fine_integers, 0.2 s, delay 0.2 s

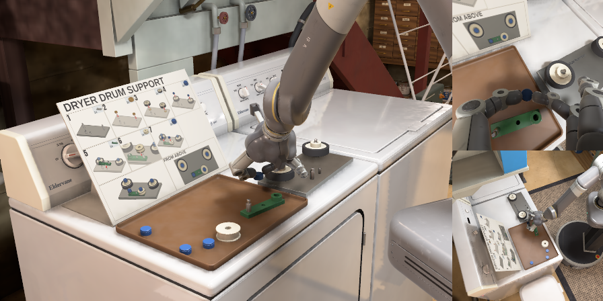R 610 185 70, 62 -5 -79, -1 -100 5, 16, tips 0 -22 158, 30 103 173, 0 18 160, -30 108 170. Camera -501 694 579, 88 -34 -35, -37 -93 -3
60996,18473,7010,29193,148,10048,1602,0,-2164,15799,3034,10345,17275,0,1768,16009,-3034,10813,17016

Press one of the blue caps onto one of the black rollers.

63917,11474,9554,29608,1767,10236,137,0,-1407,15384,3034,10039,17373,0,569,15410,-3034,10361,17296
